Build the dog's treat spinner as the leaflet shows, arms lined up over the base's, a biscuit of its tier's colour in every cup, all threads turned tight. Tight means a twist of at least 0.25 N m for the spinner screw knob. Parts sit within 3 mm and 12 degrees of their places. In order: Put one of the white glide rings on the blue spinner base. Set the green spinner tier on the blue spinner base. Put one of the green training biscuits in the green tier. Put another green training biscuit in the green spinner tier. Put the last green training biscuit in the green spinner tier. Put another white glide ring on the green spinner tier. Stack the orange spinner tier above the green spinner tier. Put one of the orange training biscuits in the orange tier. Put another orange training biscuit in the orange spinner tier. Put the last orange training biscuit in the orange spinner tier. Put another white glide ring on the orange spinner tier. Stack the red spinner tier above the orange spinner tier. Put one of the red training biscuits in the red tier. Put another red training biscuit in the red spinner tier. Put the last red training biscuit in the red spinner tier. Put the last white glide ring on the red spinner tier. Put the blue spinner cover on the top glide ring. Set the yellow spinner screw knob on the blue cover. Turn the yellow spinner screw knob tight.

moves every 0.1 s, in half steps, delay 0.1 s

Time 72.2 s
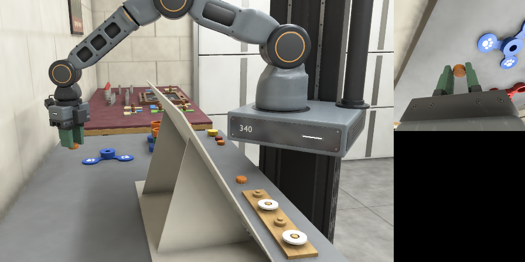C514 R414572487500600500548500588027e486475491

B477501467
R502498506 B469501454
B461502442
R502498503498500501500 B455503434
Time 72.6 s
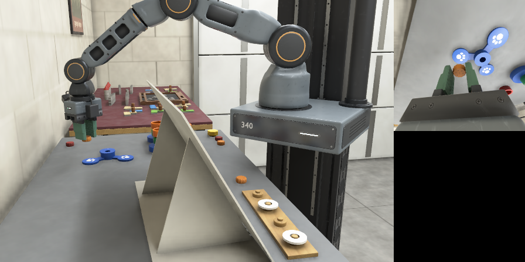C514 R420572516500600501559499581027e491475511

B450503427
R501500502 B446504424
B444504422
B444504421
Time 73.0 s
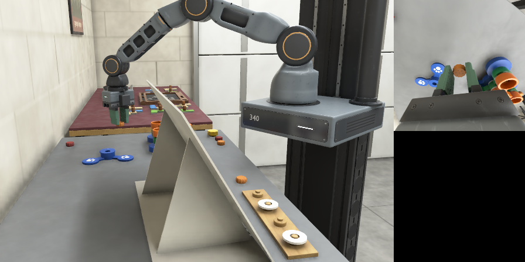C514 R439572565500600500575500566027e508475545

B446504424
B449504428
B455503437
B462502449
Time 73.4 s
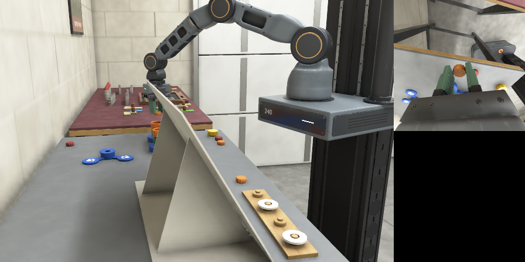C514 R467572608500600500587500549027e530475573

R498500497 B471501460
B478501471
R499500498 B488501484
R497500495
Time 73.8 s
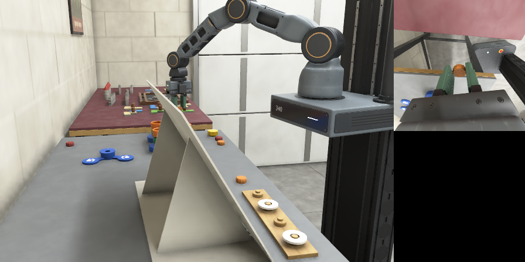C514 R482572623499600500591501541027e540475583

hold
hold
R501500502
hold
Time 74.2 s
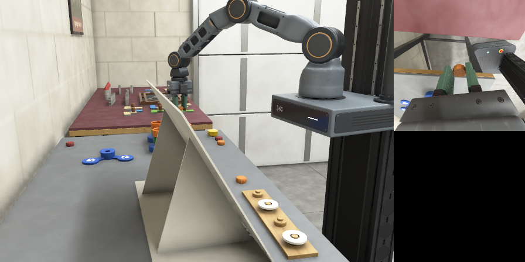C514 R482572623500600500591500541027e541475583

hold
hold
R494496473500496500500 B500500500
R484492441500492500500
